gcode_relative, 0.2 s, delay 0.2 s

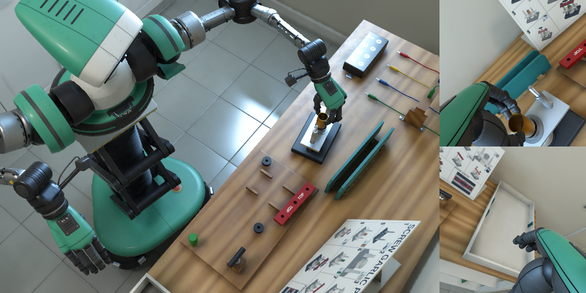R 457 -299 1168, 0 0 -100, 100 0 0, 96, tips 15 -12 123, 21 106 124, 4 106 125, -13 107 122, -28 104 102. L 517 466 1017, 0 0 -100, -100 0 0, 25, tips 15 -24 124, 24 -65 126, 6 -63 125, -10 -43 56, -22 -42 51. Base. Camera 935 -289 2223, -39 32 -86, 65 76 -2

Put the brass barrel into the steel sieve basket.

T2 G91 G1 X0.2 Y0.0 Z-4.7 A0.0 B0.0 C0.0 S9.7
